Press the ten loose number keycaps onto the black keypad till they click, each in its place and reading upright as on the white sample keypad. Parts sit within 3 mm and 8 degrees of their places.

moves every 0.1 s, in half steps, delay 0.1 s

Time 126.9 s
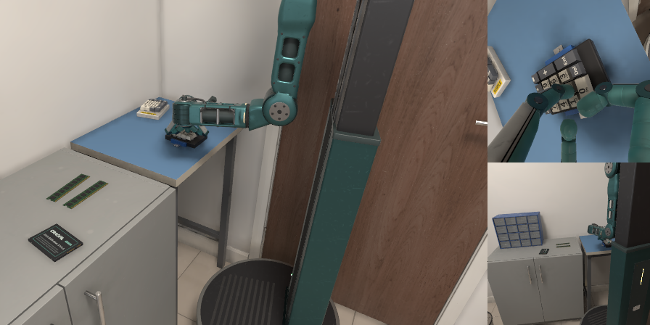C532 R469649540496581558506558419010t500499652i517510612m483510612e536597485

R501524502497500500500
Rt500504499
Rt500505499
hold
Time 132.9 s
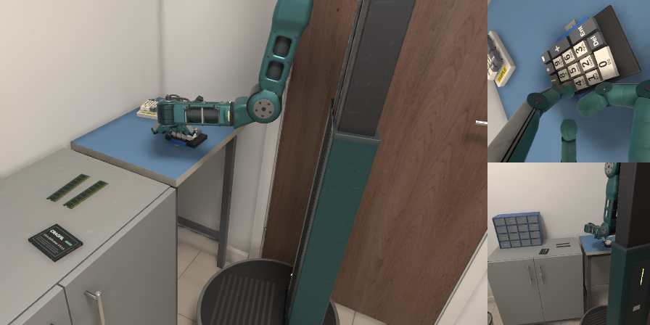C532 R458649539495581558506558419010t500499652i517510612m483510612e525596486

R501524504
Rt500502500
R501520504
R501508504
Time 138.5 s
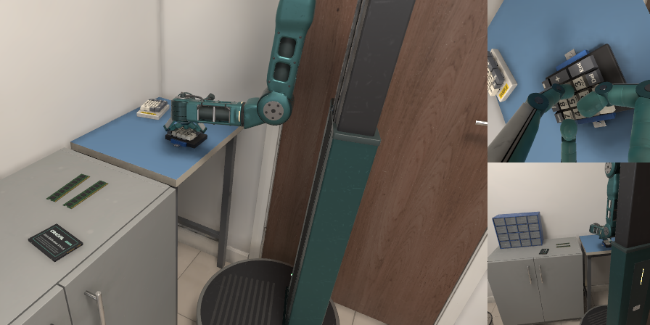C532 R467649546495581558506558419010t500499653i517510612m483510612e533597485

hold
hold
R498526504t500503499
R498532504
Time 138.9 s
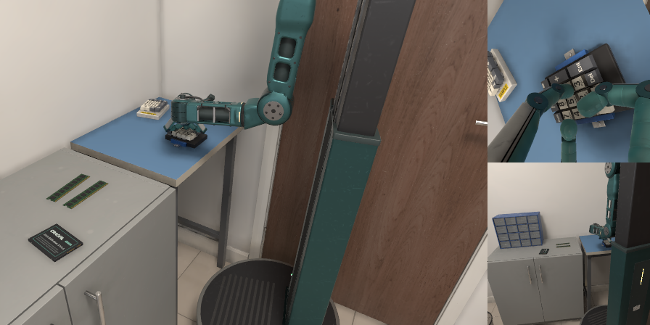C532 R467649546495581559506559419011t500499653i517510612m483510612e533597485

hold
hold
Rt500504499
hold
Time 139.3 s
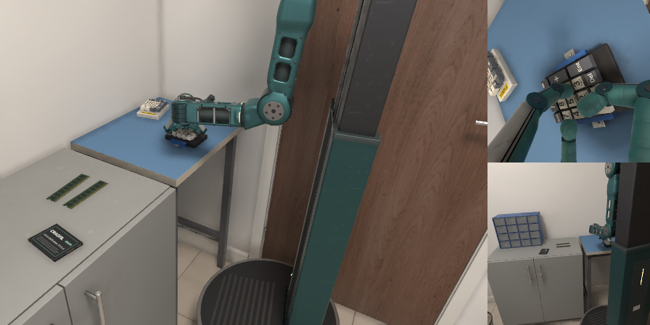C532 R467649546495580559505559420011t500498653i517510612m483510612e532597485

R498528504
R498512504t500504499
R498496504t500505499
R504488502
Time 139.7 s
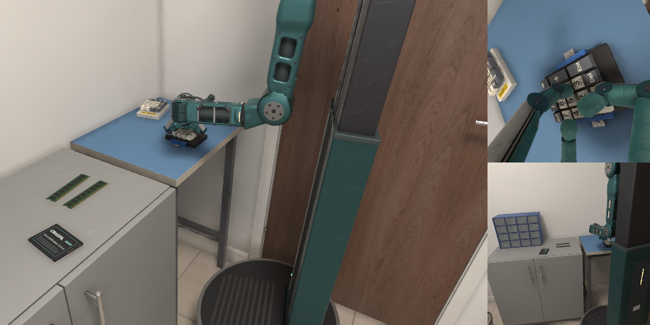C532 R467649546496581558506558419011t500499653i517510612m483510612e533597485

R512486498
R522492492t500499500
R525500489t500497501
R516510491
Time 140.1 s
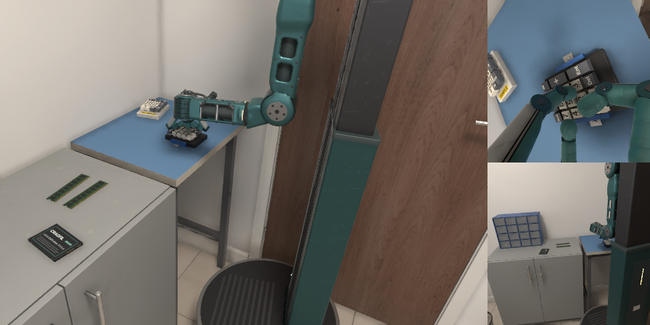C532 R470647545496582557506557418011t500502652i517510612m483510612e536597485

R505518496
R498522501
R500524500
R500524500
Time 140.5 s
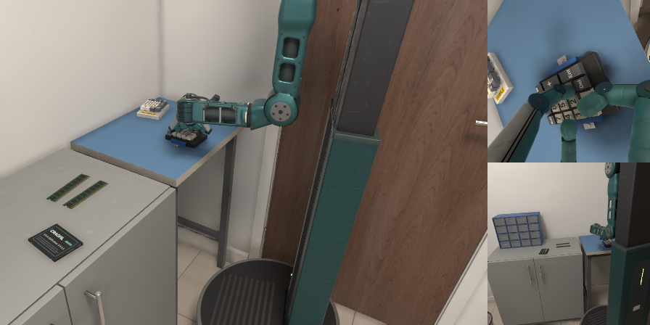C532 R471649545496581558506558419010t500501652i517510612m483510612e537597484

R498524501
hold
hold
R498508504
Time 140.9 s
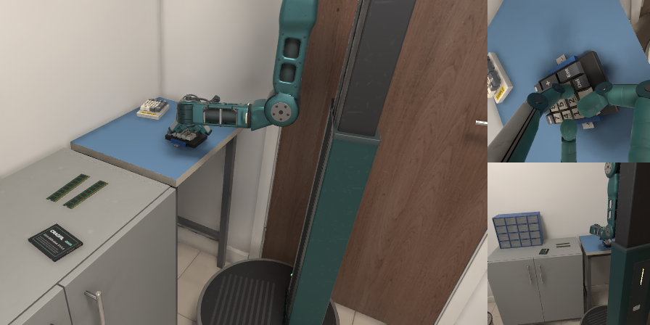C532 R471649544495581559506559419010t500499653i517510612m483510612e537597484

R497496503
R490488503t500502499
R482486497
R472492489
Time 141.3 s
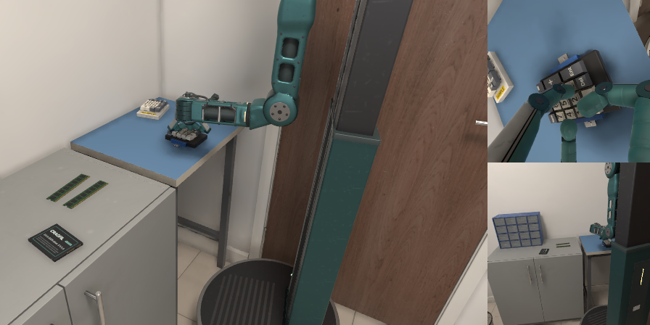C532 R470648544496582557506557418010t500500653i517510612m483510612e537597484

R469502485
R475510489
R489518496
R498522501
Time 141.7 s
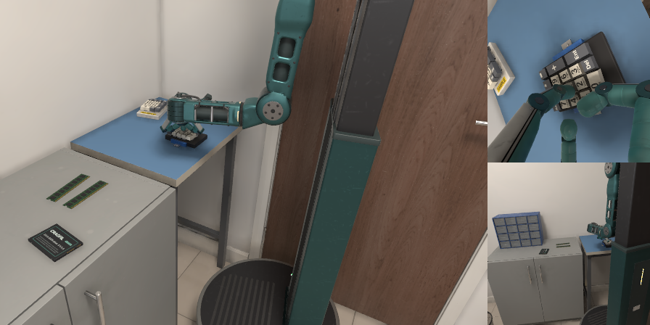C532 R465649542496582558506558419010t500501652i517510612m483510612e532597485

R502524499
R501524502t500500501
R500524503
hold
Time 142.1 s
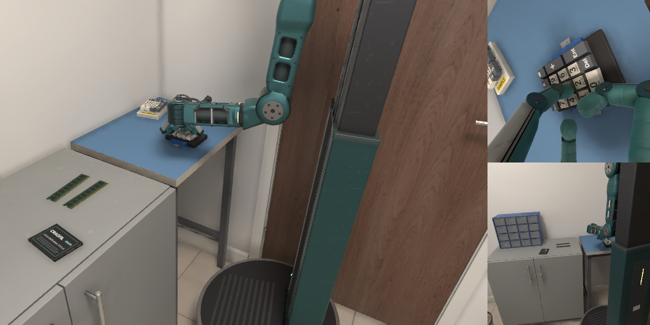C532 R465649542495581558506559419011t500499653i517510612m483510612e531597485

R501524504
Rt500502500
R501528504
R501534504
Rt500503500
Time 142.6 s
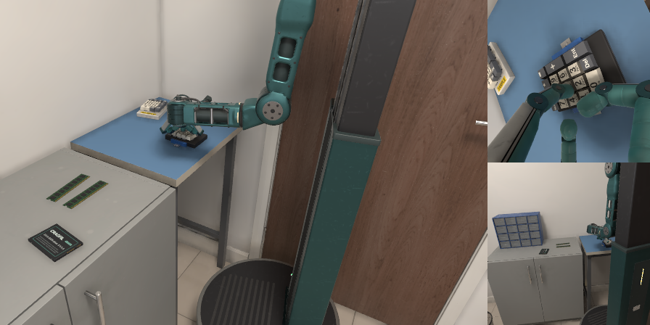C532 R465649542495581559506559419011t500499653i517510612m483510612e531597485

hold
hold
R500510506t500504499
R500490506
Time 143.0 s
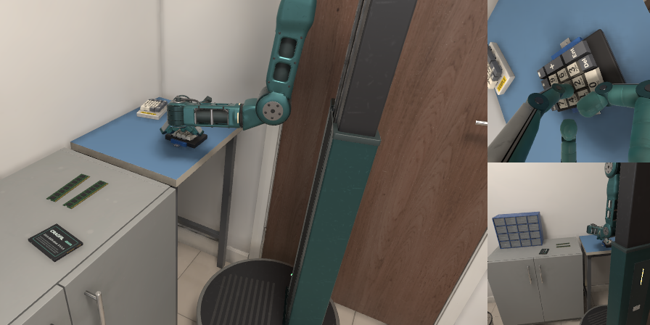C532 R465649541495581559505559420011t500499654i517510612m483510612e531597485

R500478503
R501466492t500501499
R505452478t500499500
R505440472t500498500
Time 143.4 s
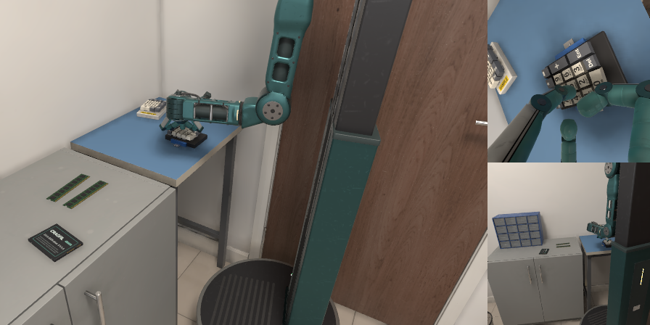C532 R464644541496582557506557418011t500502652i517510612m483510612e533597485

R504432471
R501428470
R499432472
R502440475
